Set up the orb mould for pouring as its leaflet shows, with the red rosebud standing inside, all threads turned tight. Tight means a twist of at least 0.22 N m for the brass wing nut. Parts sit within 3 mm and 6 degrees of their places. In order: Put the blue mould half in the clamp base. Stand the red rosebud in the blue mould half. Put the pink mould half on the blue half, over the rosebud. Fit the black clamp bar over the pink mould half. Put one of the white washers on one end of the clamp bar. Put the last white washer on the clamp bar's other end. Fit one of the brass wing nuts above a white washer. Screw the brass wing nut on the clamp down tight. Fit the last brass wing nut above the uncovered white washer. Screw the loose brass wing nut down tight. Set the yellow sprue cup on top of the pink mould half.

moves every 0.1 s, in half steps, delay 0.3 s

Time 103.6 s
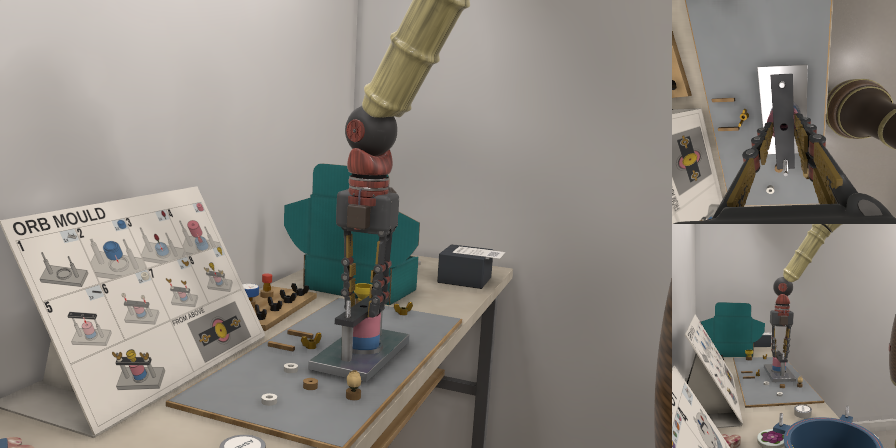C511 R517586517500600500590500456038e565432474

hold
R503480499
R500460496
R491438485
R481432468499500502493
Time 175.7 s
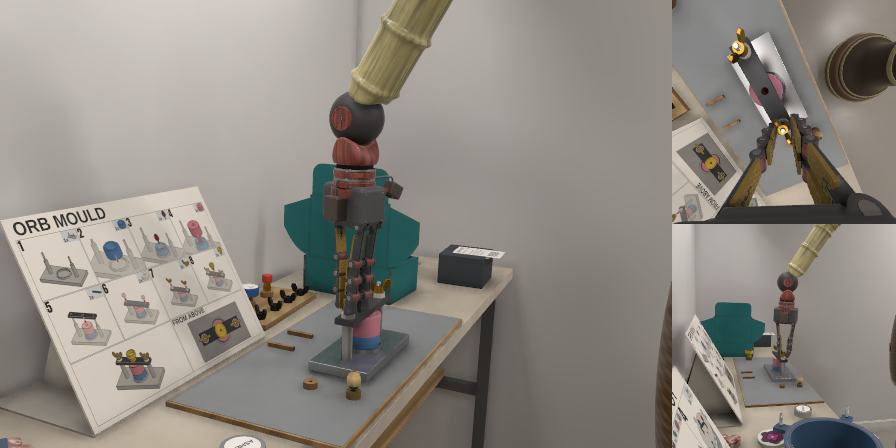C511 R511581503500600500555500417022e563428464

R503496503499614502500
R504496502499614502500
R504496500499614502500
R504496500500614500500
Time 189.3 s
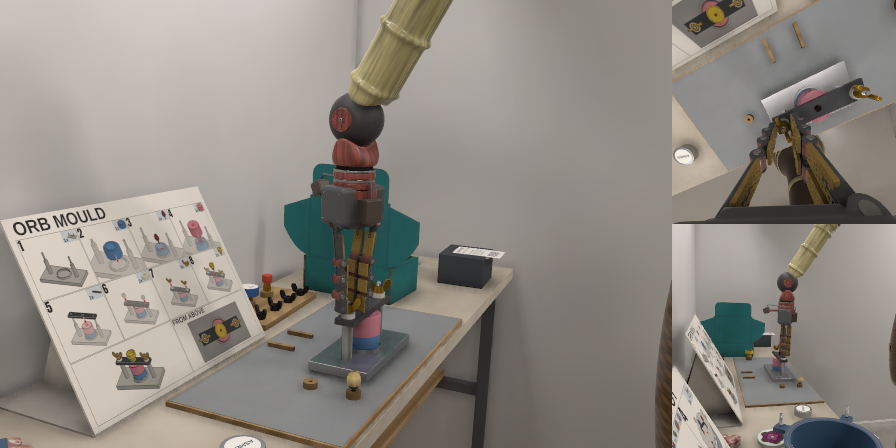C511 R511581503500600500577500564021e563429464

R501496498500612500500
R502496501500612500500
R502496501499612502500
R502496501499614502500
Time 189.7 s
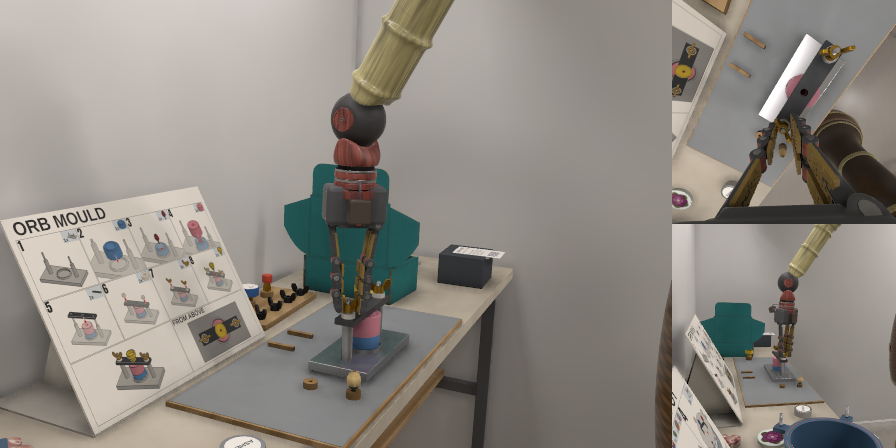C511 R511581503500600500600500505021e563428464

R502496501499614502500
R502494501499614502500
R502494501499614502500
R503494503500614500500
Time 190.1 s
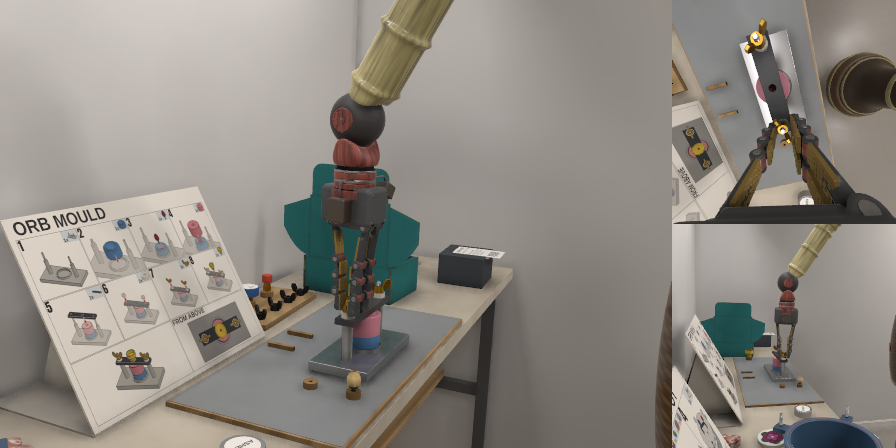C511 R511581503500600500571500430022e563429464

R503496503500614500500
R504496502499614502500
R504496500499612502500
R504496500499612502500
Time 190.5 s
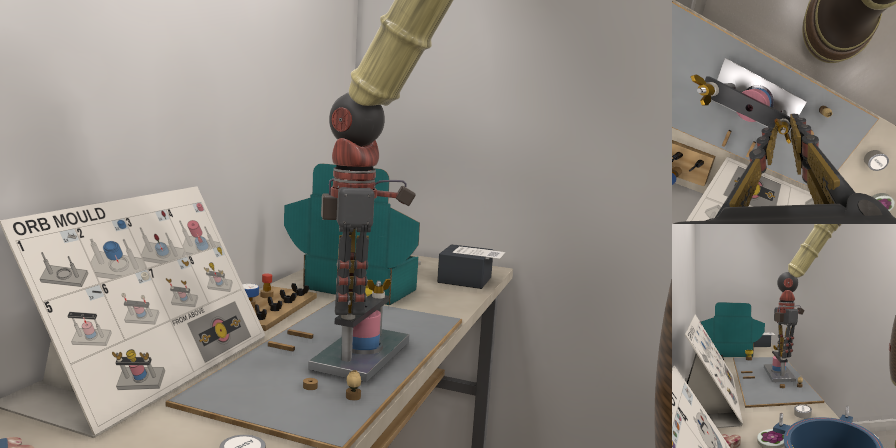C511 R511581503500600500487500401021e563429464

R504496500500614500500
R504496500500614500500
R504496500499614502500
R504496500499614502500
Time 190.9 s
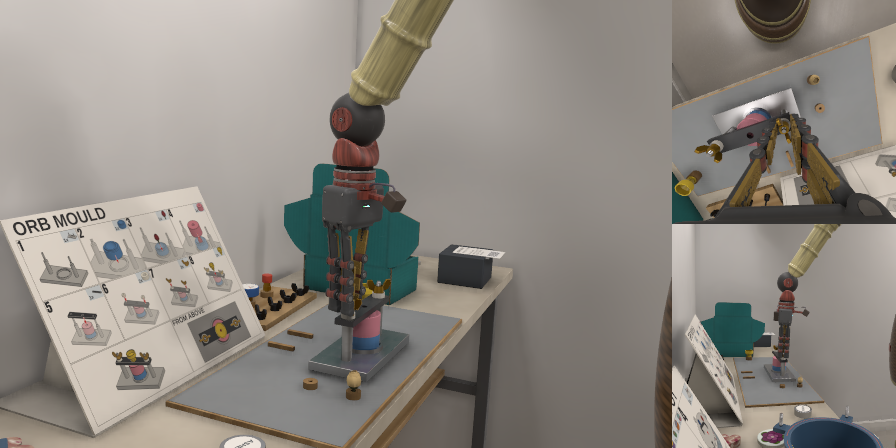C511 R511581503500600500418500442021e563429464

R504496500499614502500
R503496499500612500500
R503496499500612500500
R503496499499614502500
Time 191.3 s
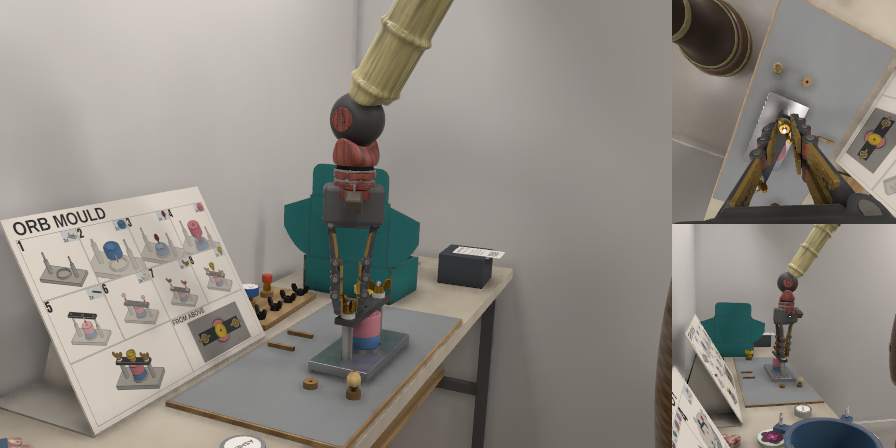C511 R511581503500600500401500511021e563429464

R505498498499614502500
R505498498499614502500
R503496497500614500500
R503496497500610500500
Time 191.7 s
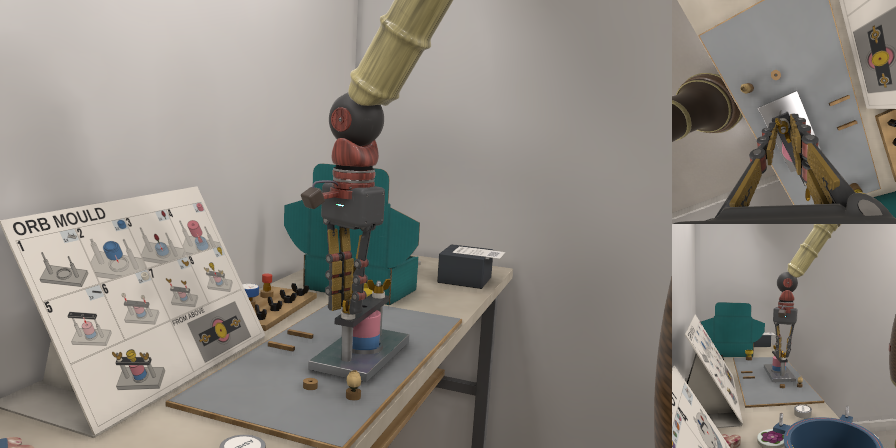C511 R511581504500600500441500580021e563429464

R503496499499594502500
R503496499499574502500
R503496499500542500500
R503496499500516500500
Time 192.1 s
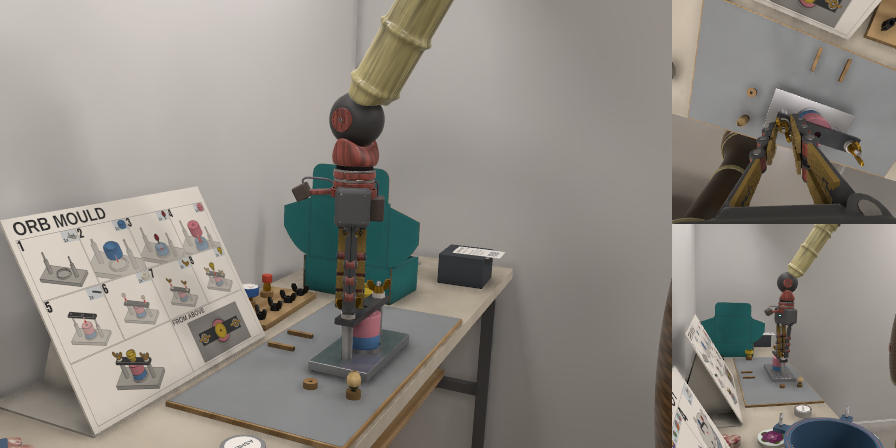C511 R511581503500600500523500597021e563429464

hold
hold
R503496499500472500529
R503496499500442500500
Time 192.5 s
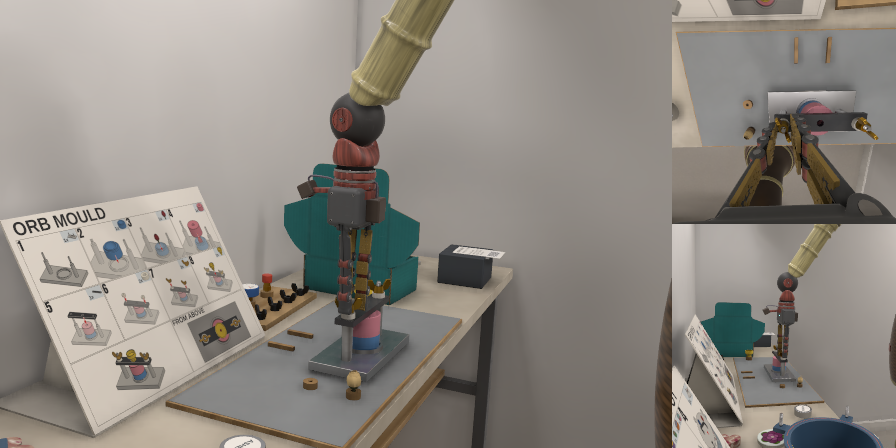C511 R511581504500600500542500591021e563429464

R503496499502414501500
R503496499502396501500
R503496499501388498500
R503496499501388498500
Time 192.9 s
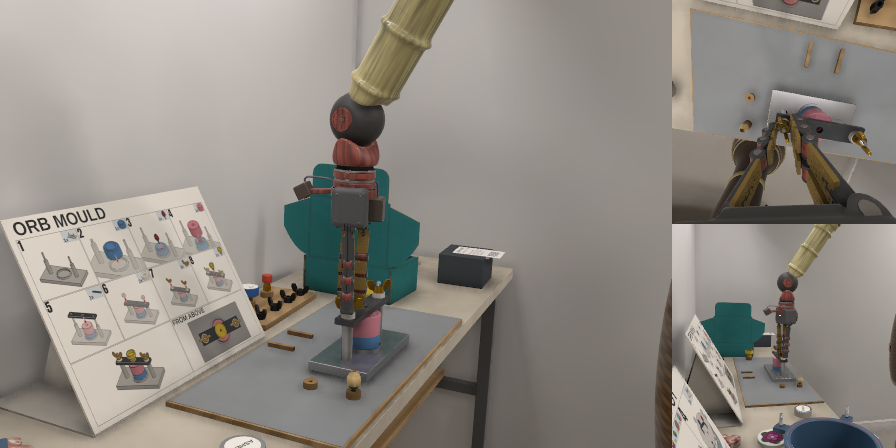C511 R511581503500600500515500599021e563429464

R503498499500388500500
R504496500500386500500
R504496500500386500500
R502496501501386498500
